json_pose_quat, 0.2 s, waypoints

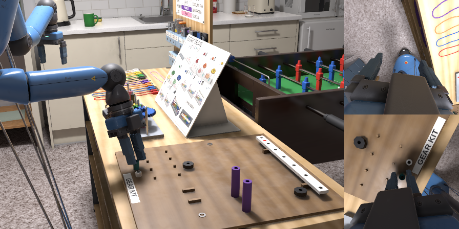R 266 -308 41, 8 -33 -94, -97 -24 0, 25. L 349 538 154, 0 0 -100, 60 -80 0, 94. Base. Camera -214 -1207 524, 52 78 -34, 83 -56 -3
{"right": {"position": [0.266, -0.308, 0.041], "rotation": [0.107, 0.776, -0.606, 0.135], "gripper": 0.025}, "left": {"position": [0.349, 0.538, 0.154], "rotation": [0.002, 0.948, 0.318, 0.001], "gripper": 0.094}, "base": [0.000, 0.000, 0.000]}

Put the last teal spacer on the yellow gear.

{"right": {"position": [0.267, -0.308, 0.029], "rotation": [0.106, 0.776, -0.606, 0.136]}, "left": {"position": [0.350, 0.538, 0.154]}}
